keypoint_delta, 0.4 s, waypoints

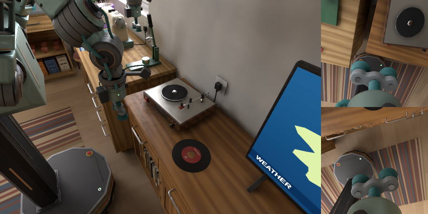R -123 370 394, 0 100 0, 47 0 -88, 40. L -117 301 910, 0 100 0, 47 0 -88, 40. Camera 701, 0 67 75, 100 0 0

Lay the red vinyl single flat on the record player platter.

R506502502504500501497500497 L500500500
